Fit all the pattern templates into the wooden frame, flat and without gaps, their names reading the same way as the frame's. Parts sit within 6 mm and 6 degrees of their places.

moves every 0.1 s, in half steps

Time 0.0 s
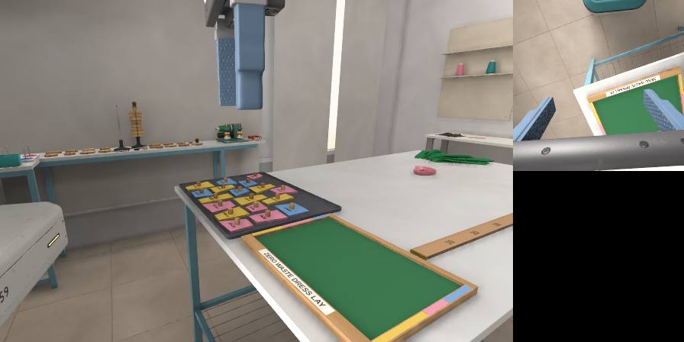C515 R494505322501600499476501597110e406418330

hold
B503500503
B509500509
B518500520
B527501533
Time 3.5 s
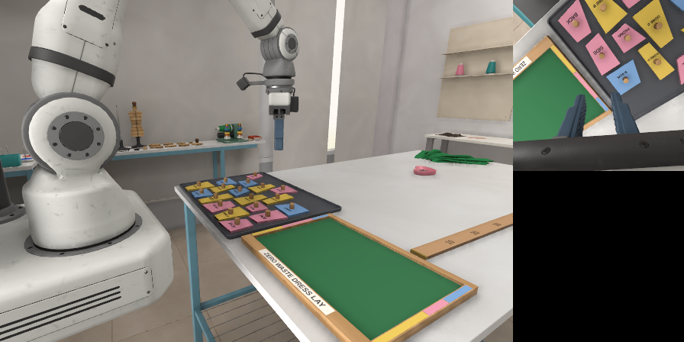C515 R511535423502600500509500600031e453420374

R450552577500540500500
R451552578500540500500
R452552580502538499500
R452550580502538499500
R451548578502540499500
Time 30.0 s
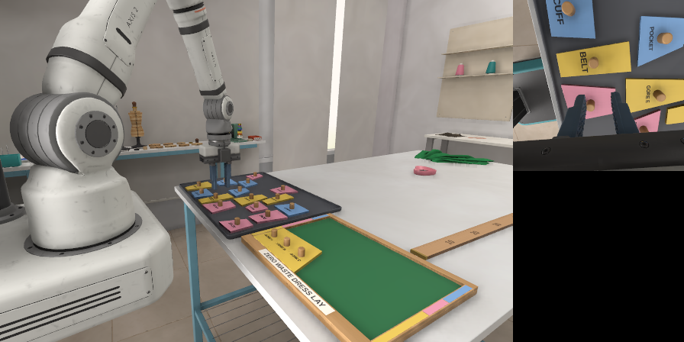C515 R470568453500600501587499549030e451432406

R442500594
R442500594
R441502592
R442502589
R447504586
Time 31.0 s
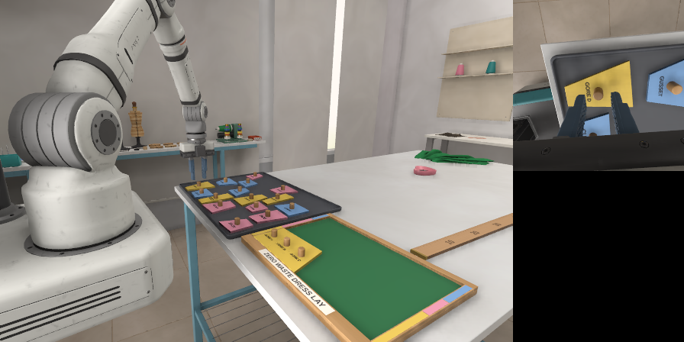C515 R446573491500600501587500549030e439447427

hold
hold
R500510500
R500522500502500499500
R500526500
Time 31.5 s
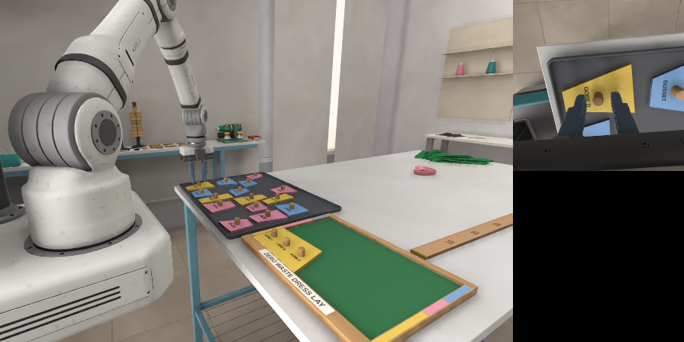C515 R446576491500600502587499549030e439448428

R500522500
R500514500
hold
hold
R499498498500500500470
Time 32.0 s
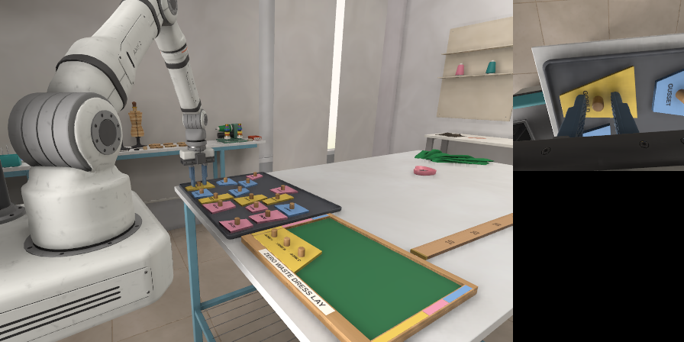C515 R446579491500600502587499549030e439450430

hold
R500500500
hold
hold
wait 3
R500490500
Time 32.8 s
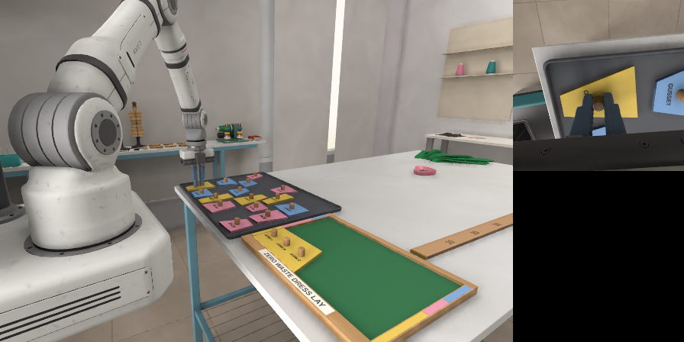C515 R446579491500600502587499549012e439450430

R501478497
R507460488
R517450474
R533454449
R548464425
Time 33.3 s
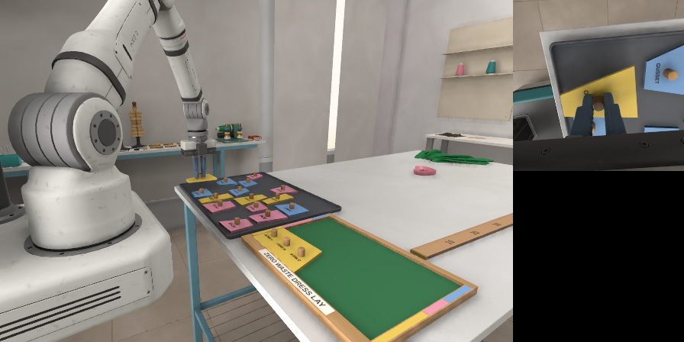C515 R450569485500600502587499549012e440442422

R556480412
R559492408
R560500407
R560500407
R559498405
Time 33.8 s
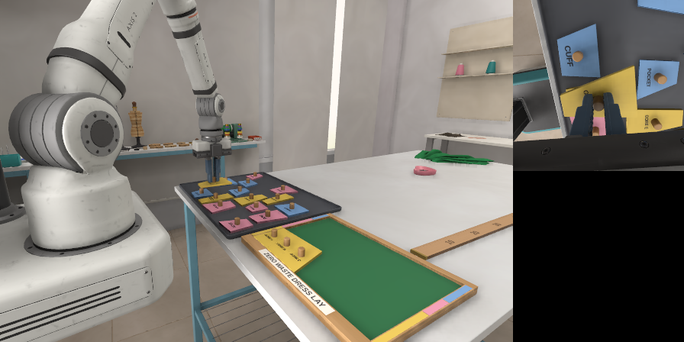C515 R466567460500600503587499549012e448433408

R559498405
R560500407
R560500407
R558500406
R560498407
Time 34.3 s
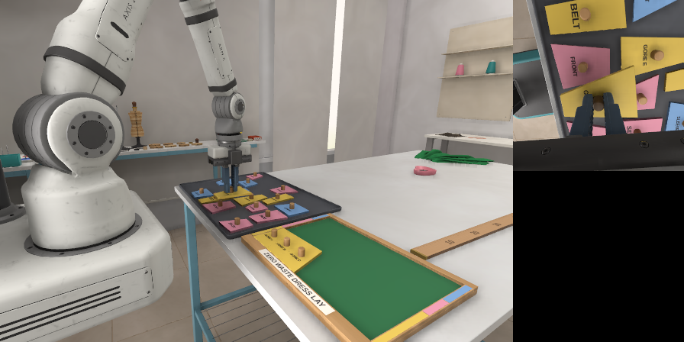C515 R482567435500600503587499549012e456428395

R560498407497500499500
R560500407
R560500407
R560500407
R560500407
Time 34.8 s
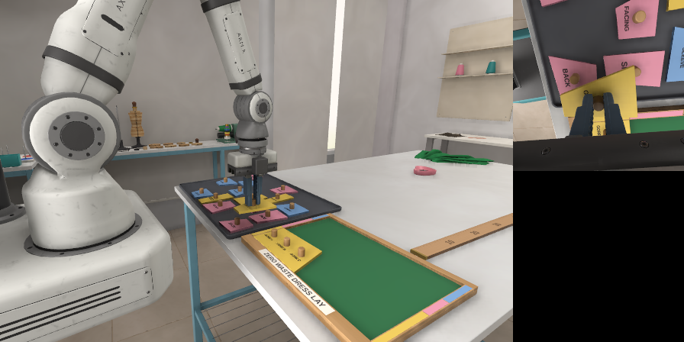C515 R498567410500600502587499549012e465426382

R560500407
R562500406
R563500407
R563500407
R562500406
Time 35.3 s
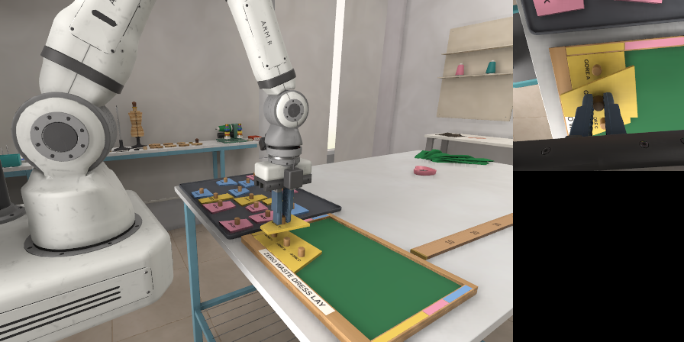C515 R514567385500600502587499549012e473427369

R561504408
R558510413
R547522430
R534534451
R519534475
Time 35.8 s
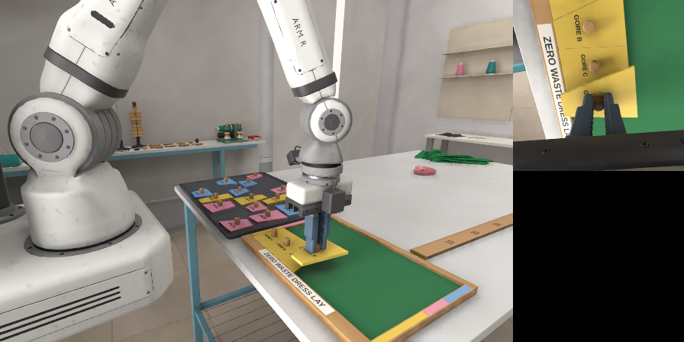C515 R527571364500600501587499549012e483431359

R507526493
R500514500
hold
hold
hold
R500504500
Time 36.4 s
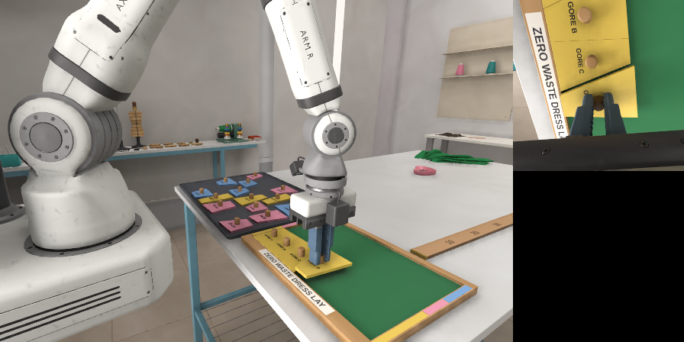C515 R528575363501600501587499549012e487434359

R500508500
R500510500
R500510500
R499506498
R496504498
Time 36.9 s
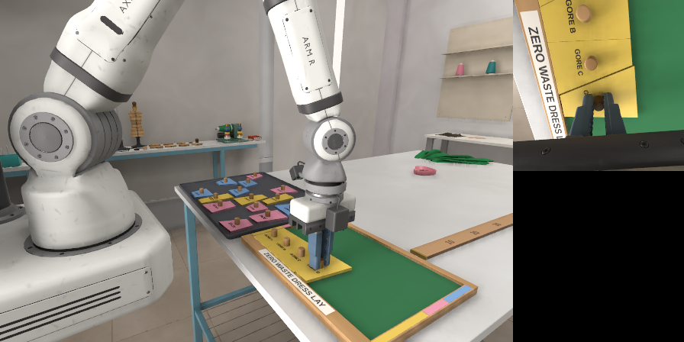C515 R528577363501600501587499549012e489435359

R496504498
R498504501
hold
hold
R500502500500500500518
hold
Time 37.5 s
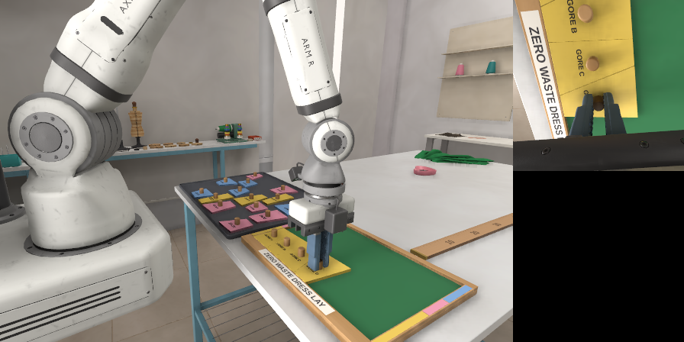C515 R528578363501600501587499549012e489435359

hold
hold
hold
hold
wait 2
R500490500
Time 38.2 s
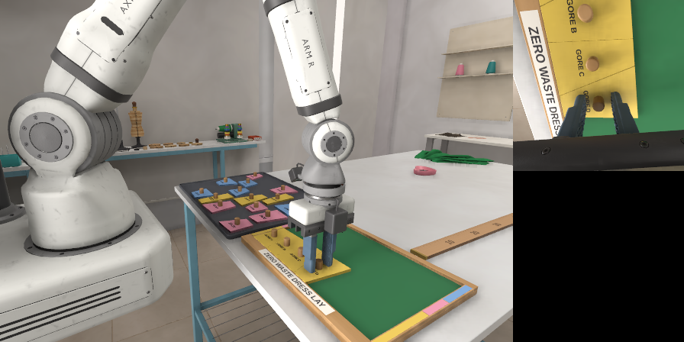C515 R528578363501600501587499549030e489435359

R499480503
R494466513
R489458527
R481464554
R474476580
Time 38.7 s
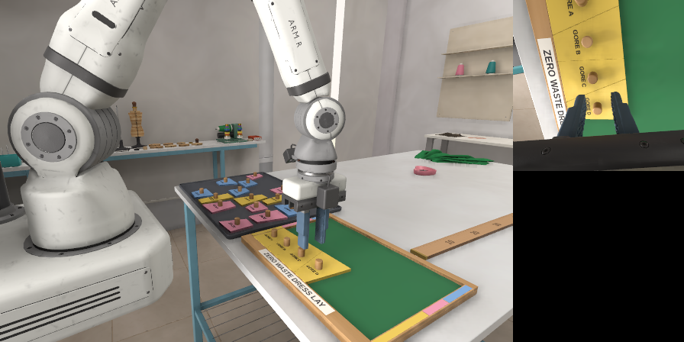C515 R525569372501600501587499549030e481430362

R468488596
R465496598
R465500598
R466500600
R464500601
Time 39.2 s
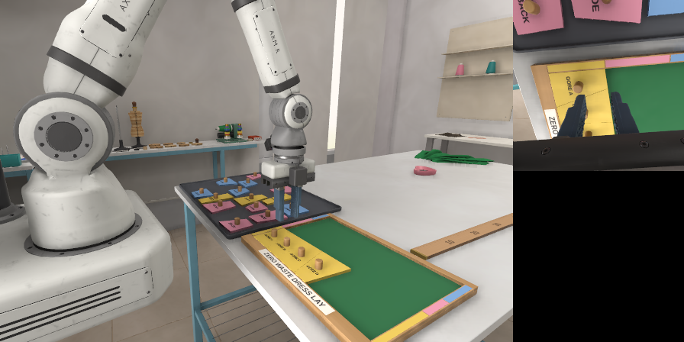C515 R515568398501600500587499549030e475429376

R464500601
R466500600
R467500602
R466500600
R464500601
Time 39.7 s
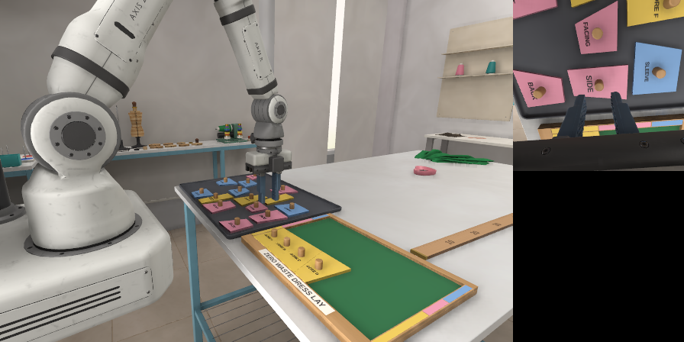C515 R507568423501600501587499549030e470431390

R466500600
R466502600
R466504597
R468506593
R473512578
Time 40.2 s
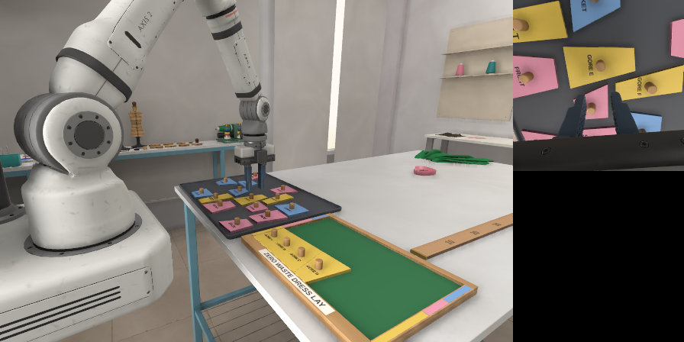C515 R497569451501600501587499549030e465436404

R480520559
R489522534
R494518513
R498510504
hold
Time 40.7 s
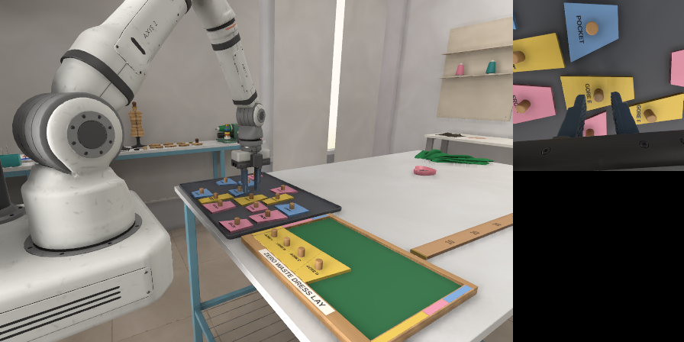C515 R494574458500600501587499549030e465440411

hold
hold
R500510500
R500520500
R500524500
R499522498
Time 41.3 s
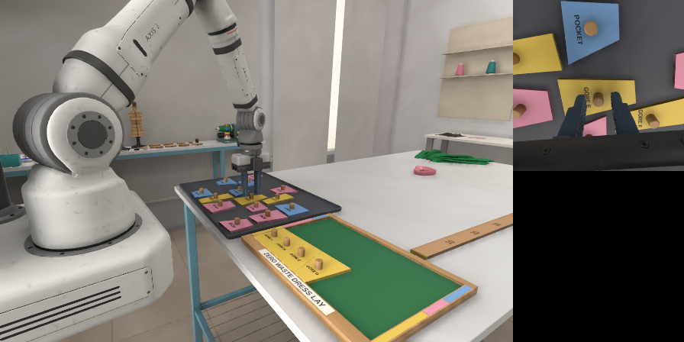C515 R494576458500600501587499549030e466442412

R499514498
hold
hold
R500500500501502502470
hold
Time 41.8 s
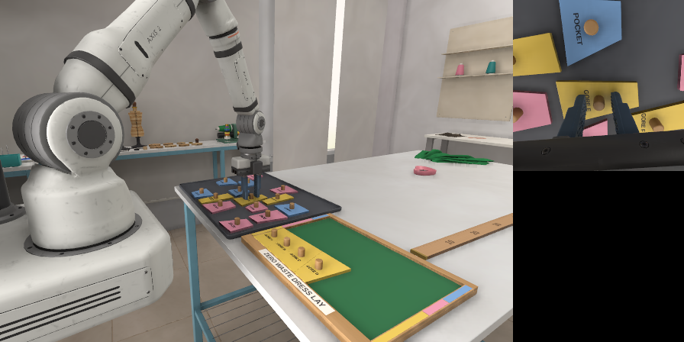C515 R494579458500600502588499548030e467443413

R500500500500500500500
R500498500
hold
hold
hold
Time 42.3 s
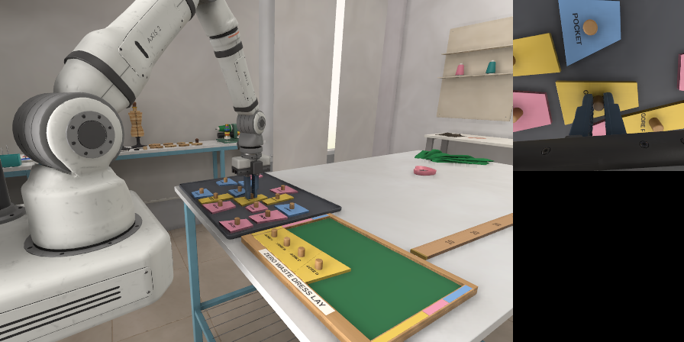C515 R494579458500600502588499548012e467443413

hold
R500490500
R501478497
R504462488
R509450474
